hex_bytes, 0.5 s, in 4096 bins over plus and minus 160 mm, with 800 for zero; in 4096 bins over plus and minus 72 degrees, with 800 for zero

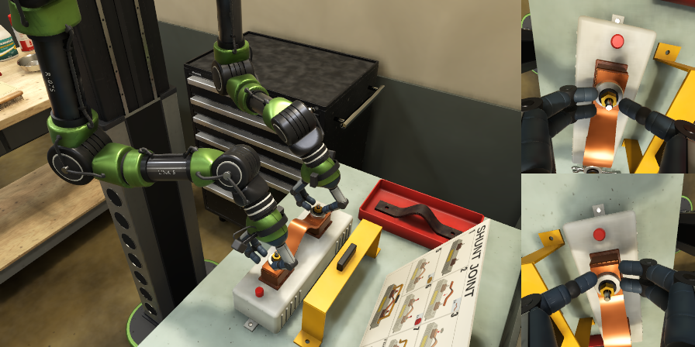R -2 693 565, 0 100 0, -76 0 65, 24, tips 0 -21 129, 12 20 131, -12 20 130. L 121 693 727, 0 100 -1, 86 -1 -51, 23, tips 0 21 129, 12 -19 130, -12 -20 131. Base. Camera 1683, -2 62 78, 100 2 0

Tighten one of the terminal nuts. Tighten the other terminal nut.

75E7FE7FE800800800D0F80080080080080080080080080080A8048027FF804800D098008008008008008008008008008007FB800
